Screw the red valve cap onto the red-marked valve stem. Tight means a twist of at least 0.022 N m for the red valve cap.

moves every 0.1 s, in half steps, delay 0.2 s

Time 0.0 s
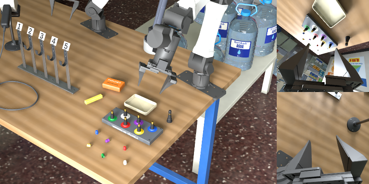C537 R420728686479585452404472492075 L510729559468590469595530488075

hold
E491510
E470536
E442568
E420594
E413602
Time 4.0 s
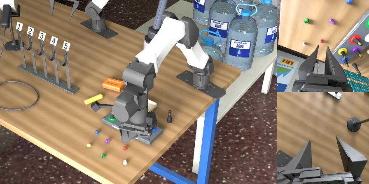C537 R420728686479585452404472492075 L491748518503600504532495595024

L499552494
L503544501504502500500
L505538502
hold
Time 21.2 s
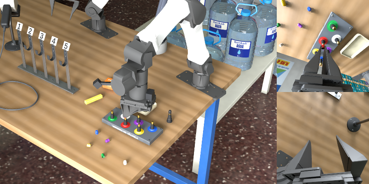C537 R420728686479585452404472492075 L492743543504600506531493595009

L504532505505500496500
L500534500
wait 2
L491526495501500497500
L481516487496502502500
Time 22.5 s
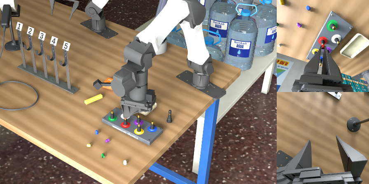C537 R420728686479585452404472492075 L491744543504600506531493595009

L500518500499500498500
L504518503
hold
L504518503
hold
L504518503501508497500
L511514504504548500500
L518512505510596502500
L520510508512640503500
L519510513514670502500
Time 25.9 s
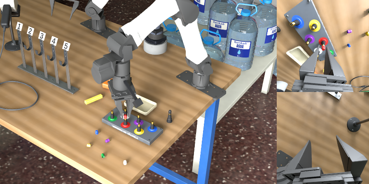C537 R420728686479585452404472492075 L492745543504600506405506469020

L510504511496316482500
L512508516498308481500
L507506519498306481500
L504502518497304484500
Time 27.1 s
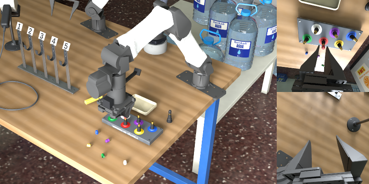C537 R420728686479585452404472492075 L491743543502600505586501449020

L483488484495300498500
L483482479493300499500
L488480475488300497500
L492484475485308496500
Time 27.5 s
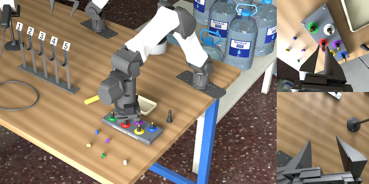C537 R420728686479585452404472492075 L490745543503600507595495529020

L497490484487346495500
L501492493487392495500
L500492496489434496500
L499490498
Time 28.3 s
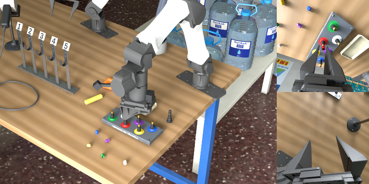C537 R420728686479585452404472492075 L491745543504600505530494595020

L498488501495498503487
L505486506499502503500
L510486513504512503500
L511492510506548504500
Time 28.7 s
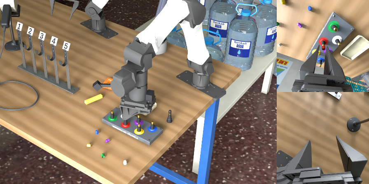C537 R420728686479585452404472492075 L491745543504600505529494596010

L511498508510592506500
L508498516511636508500
L507498519513668509500
L509498518514684511500
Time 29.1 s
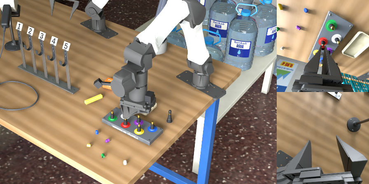C537 R420728686479585452404472492075 L491744543503600505544494589009

L512498516514692511500
L514498511514696511500
L514498507513698509500
L512500503511700510500
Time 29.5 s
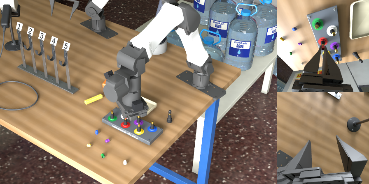C537 R420728686479585452404472492075 L491744543503600506593495537009

L511502499511700510500
L508500498510698511500
L505496496507698510500
L498492490503698512500
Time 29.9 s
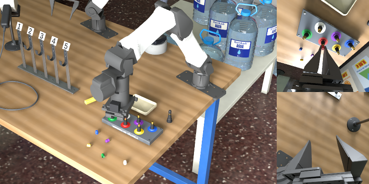C537 R420728686479585452404472492075 L491744543503600505590500456009

L490490485500700513500
L483490484498700514500
L481490483498700514500
L477490484498700514500
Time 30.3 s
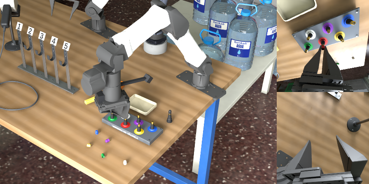C537 R420728686479585452404472492075 L491744543503600505528504404009

L473490486499702516500
L471490490499702516500
L472490493497696517500
L483490492499658516500
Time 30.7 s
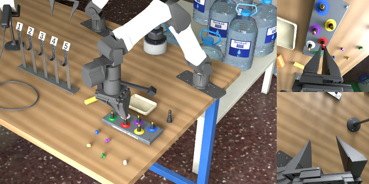C537 R420728686479585452404472492075 L491744543504600505448507415009

L494488492497612512511
L498488492498566510500
L500488496499526507500
L503496505500468500500
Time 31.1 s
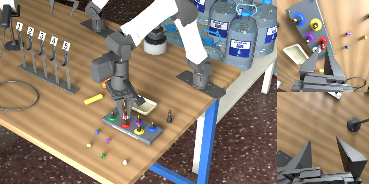C537 R420728686479585452404472492075 L491745543504600505406505466020

L504504518504412494500
L509504518501364488500
L510504515500330487500
L509508514499314485500
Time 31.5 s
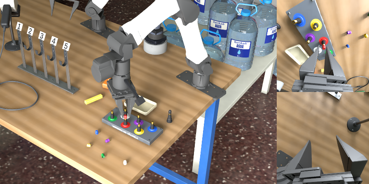C537 R420728686479585452404472492075 L492744543504600505409505460020

L509506520499306483500
L505502520499304483500
L501500517499302483500
L497500512498302486500
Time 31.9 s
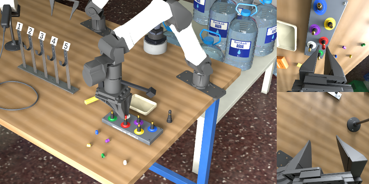C537 R420728686479585452404472492075 L491744543504600506460507409020

L494502512498302486500
L490498507498300490500
L483492501496300495500
L480492494495300498500
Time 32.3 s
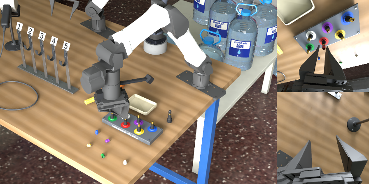C537 R420728686479585452404472492075 L491743543503600506540504408020

L477494489495300498500
L478494486495300498500
L480492485495300498500
L481484483495300498500
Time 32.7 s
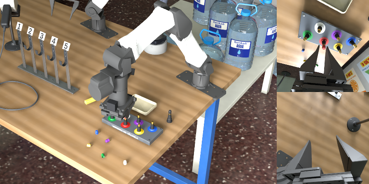C537 R420728686479585452404472492075 L490744543502600505595500468020

L483478477491300500500
L486480476488300499500
L493484477487308495500
L498488486487346495500
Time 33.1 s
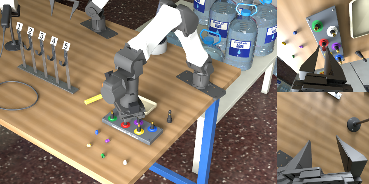C537 R420728686479585452404472492075 L490745543502600506587495549020

L501490493
L503492496490434498500
L502492499493464499500
hold
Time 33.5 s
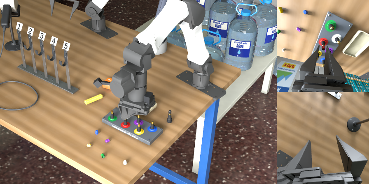C537 R420728686479585452404472492075 L490744543503600505543495590020

hold
hold
hold
L496498502497506499487
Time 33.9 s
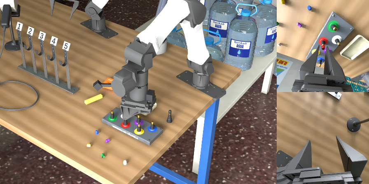C537 R420728686479585452404472492075 L491745543503600505529495596020

L499504503500518496500
L507504501503554496500
L517504503506594499500
L517502508510636502500
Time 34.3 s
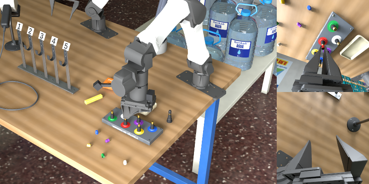C537 R420728686479585452404472492075 L491744543503600505530494595009

L517502512512666503500
L516502515513684505500
L519500511516692506500
L520502506515696504500
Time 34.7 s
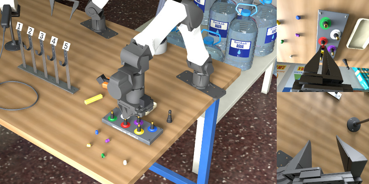C537 R420728686479585452404472492075 L491744543504600504565494576009

L521502501515696504500
L518502496512698503500
L516504492512698503500
L515502490511698504500
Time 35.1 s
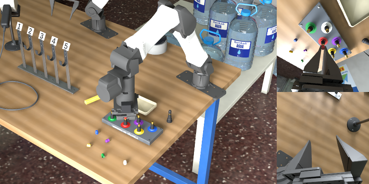C537 R420728686479585452404472492075 L491744543504600504600496496009

L512498488509700505500
L505494482504700505500
L496490478501700506500
L491490476499700507500
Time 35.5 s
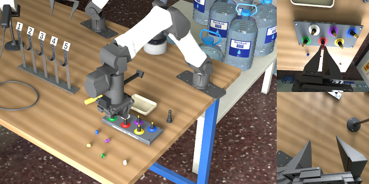C537 R420728686479585452404472492075 L491744543504600503564500424009

L487490477497700508500
L483490479498702510500
L479490479498702510500
L478490482498702510500
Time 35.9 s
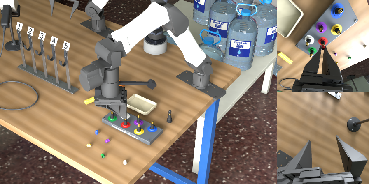C537 R420728686479585452404472492075 L491744543504600504487504401009

L477490484498694510500
L488488484498656510500
L500488482497610508511
L504486485496566506500
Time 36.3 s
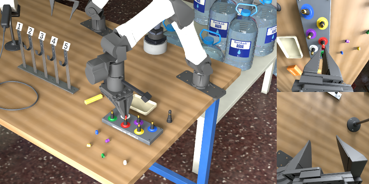C537 R420728686479585452404472492075 L491744543505600504418506443009

L506488488495526504500
L504496505500468500500
L501504521505412496500
L504506522503364492500
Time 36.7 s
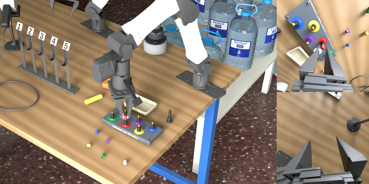C537 R420728686479585452404472492075 L492744542505600504404506473020

L506506517501330488500
L506508517498314487500
L508506521499308485500
L506502522498306486500
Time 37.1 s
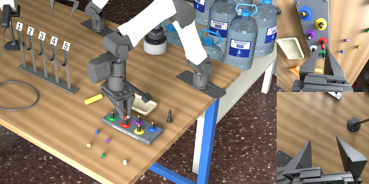C537 R420728686479585452404472492075 L491744542504600505428506431020

L501500517498304486500
L499502512498302486500
L494504510498302487500
L487498506498302490500
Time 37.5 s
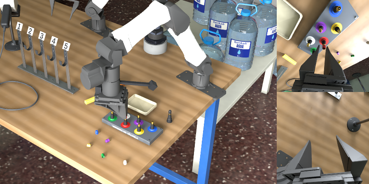C537 R420728686479585452404472492075 L491744543503600505500505400020

L484492503496300495500
L481490498496300497500
L479492492496300497500
L479492488496300497500
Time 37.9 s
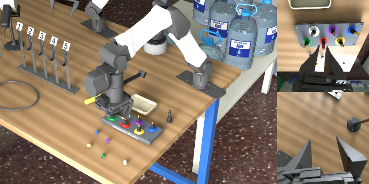C537 R420728686479585452404472492075 L491743543502600505574502432020

L481492487497300499500
L482484484495300498500
L483480479491298500500
L486480476488300499500
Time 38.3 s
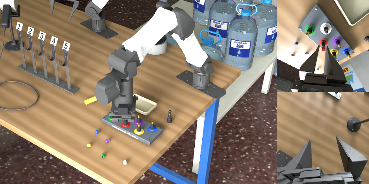C537 R420728686479585452404472492075 L490745543503600506600496509020

L492486477485308496500
L496488486487346495500
L499490494
L500492496490434498500
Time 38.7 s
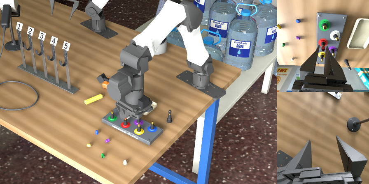C537 R420728686479585452404472492075 L490744543502600505561494579020

L499490498
L495490498494482501500
hold
hold
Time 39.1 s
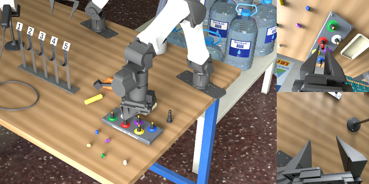C537 R420728686479585452404472492075 L491745543503600505531495595020

hold
L498498501496506497487
L501504502500518496500
L510506502503554496500
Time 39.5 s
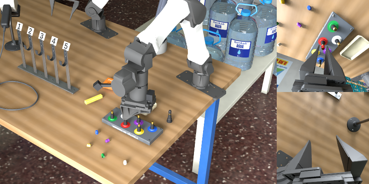C537 R420728686479585452404472492075 L491745543503600505529495596020

L517504503506594499500
L519504507509636500500
L517502512512666503500
L517502512515684504500
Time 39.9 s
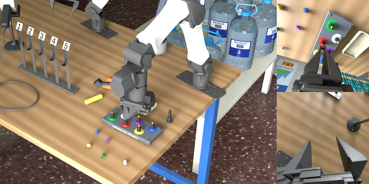C537 R420728686479585452404472492075 L491745543504600504545495589009

L519500511515692504500
L520500504515696504500
L521502501512698503500
L518502496512698503500
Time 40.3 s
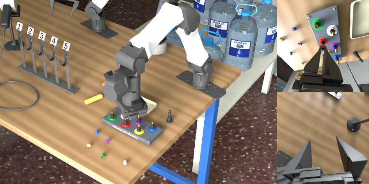C537 R420728686479585452404472492075 L491744543504600504589495546009

L516502492512698503500
L513500490511700504500
L512496488508700503500
L505492482504700505500
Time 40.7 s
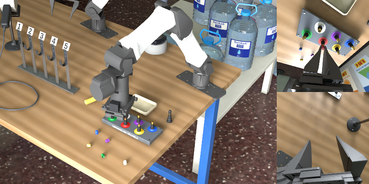C537 R420728686479585452404472492075 L491744543504600504590498456009

L496490478501700506500
L491488476499700507500
L489488477500700509500
L485488478498702510500
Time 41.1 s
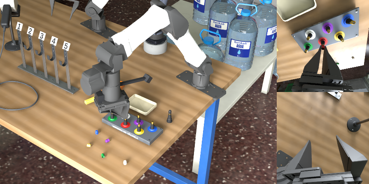C537 R420728686479585452404472492075 L491744543504600504538502408009

L481488478498702510500
L476490483498704510500
L477488484498696510500
L488488484498656510500
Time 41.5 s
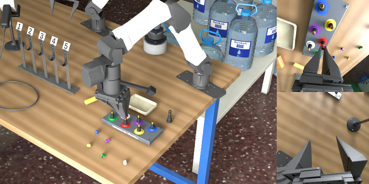C537 R420728686479585452404472492075 L491744543505600504447506415009

L500488482497610508511
L505486482496566506500
L506488488496526506500
L503496505501468502500
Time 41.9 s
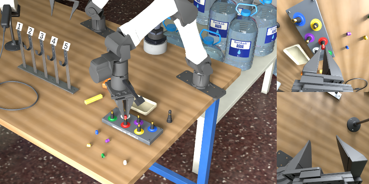C537 R420728686479585452404472492075 L491745543505600503406506467020

L500504522505412496500
L503504525503364492500
L505504520502330490500
L505508520498314487500
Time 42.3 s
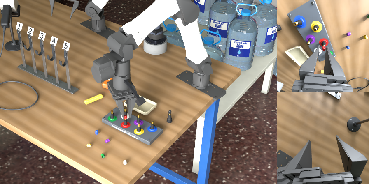C537 R420728686479585452404472492075 L492744543505600504409506460020

L507506523499306485500
L504504522499304485500
L500502518498302486500
L499502512498302486500
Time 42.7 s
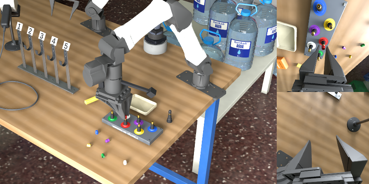C537 R420728686479585452404472492075 L491744543504600505460506409020

L494502510498300486500
L487496506498300490500
L483490501496300495500
L481490498496300497500
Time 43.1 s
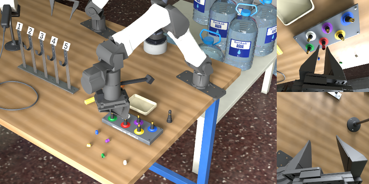C537 R420728686479585452404472492075 L491744543503600505540504408020

L479492492496302497500
L480492490496300497500
L481492487496300497500
L483484484495298498500
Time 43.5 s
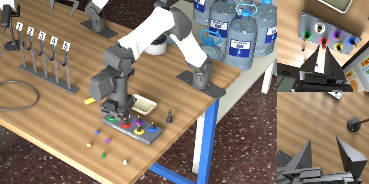C537 R420728686479585452404472492075 L490744543502600505595500468020

L483480477491298500500
L488482475486300498500
L492486475485308496500
L497488484487348495500
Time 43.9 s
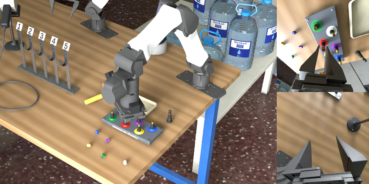C537 R420728686479585452404472492075 L490745543502600506587495549020

L501490493487392495500
L502490495489434496500
L499490498
L497490499494482501500
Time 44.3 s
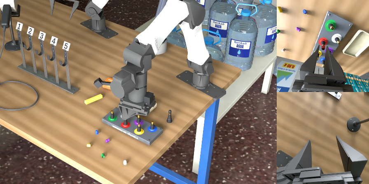C537 R420728686479585452404472492075 L491745543503600505543494590020

hold
hold
hold
L499496498499502503487
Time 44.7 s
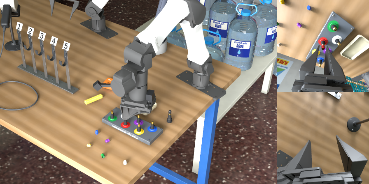C537 R420728686479585452404472492075 L491745543504600504530495595020

L502502499505512502500
L506502504509548505500
L509502509510592506500
L508502516512636507500
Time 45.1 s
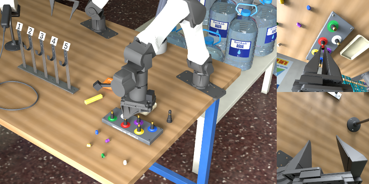C537 R420728686479585452404472492075 L491745543504600505530494595009

L508500521513668509500
L508500521514684511500
L511500519514694511500
L514502511513696509500
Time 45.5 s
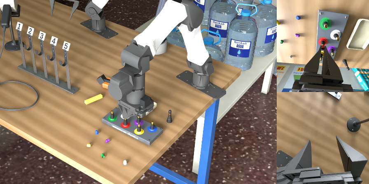C537 R420728686479585452404472492075 L491744543503600505571494570009

L512502507513698509500
L511504504512698507500
L509504500512700507500
L508502498511700508500
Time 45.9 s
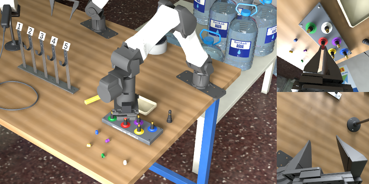C537 R420728686479585452404472492075 L491744543503600505600497497009

L507500497509700509500
L500496491505700511500
L490492485502700513500
L486492484500700513500
